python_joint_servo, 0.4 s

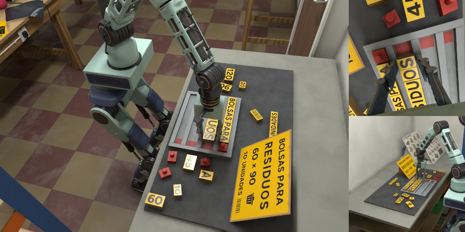R joints 30 35 2 107 -2 38 -117, 447 -231 57, 0 -1 -100, -100 -1 0, 50. Torso joints 364. Base. Camera 558 -835 869, -24 61 -75, 96 28 -8
arm.servo_j([0.527, 0.614, 0.031, 1.871, -0.040, 0.655, -2.047])
arm.gripper.move(0.050)
torso.move(0.364)
base.move(0.000, 0.000, 0.000)

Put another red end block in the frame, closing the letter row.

arm.servo_j([0.567, 0.578, 0.040, 1.846, -0.043, 0.716, -2.096])
